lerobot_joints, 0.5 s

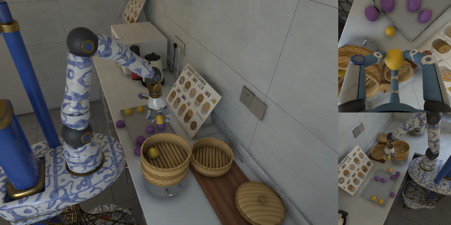R joints -33 11 -19 124 3 39 3, 433 103 220, 13 1 -99, 97 19 13, 43, tips 0 -29 146, 26 14 146, -25 15 146. Torso joints 580. Base. Camera 121 -741 968, 31 72 -62, 93 -37 3
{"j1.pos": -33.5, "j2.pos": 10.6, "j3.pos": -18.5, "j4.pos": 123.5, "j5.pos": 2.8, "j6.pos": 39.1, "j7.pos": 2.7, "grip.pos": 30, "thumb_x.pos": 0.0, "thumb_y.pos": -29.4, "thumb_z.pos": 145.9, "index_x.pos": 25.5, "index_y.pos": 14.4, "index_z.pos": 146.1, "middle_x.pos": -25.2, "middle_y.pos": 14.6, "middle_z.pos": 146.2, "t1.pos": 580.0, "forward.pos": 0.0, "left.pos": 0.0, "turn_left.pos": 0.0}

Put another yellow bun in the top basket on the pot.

{"j1.pos": -22.9, "j2.pos": 2.1, "j3.pos": -25.6, "j4.pos": 124.9, "j5.pos": 2.0, "j6.pos": 42.9, "j7.pos": -9.0, "grip.pos": 20, "thumb_x.pos": 0.0, "thumb_y.pos": -25.3, "thumb_z.pos": 145.2, "index_x.pos": 18.8, "index_y.pos": 10.6, "index_z.pos": 144.1, "middle_x.pos": -18.7, "middle_y.pos": 10.6, "middle_z.pos": 144.2, "t1.pos": 580.0, "forward.pos": 0.1, "left.pos": -0.1, "turn_left.pos": 0.0}
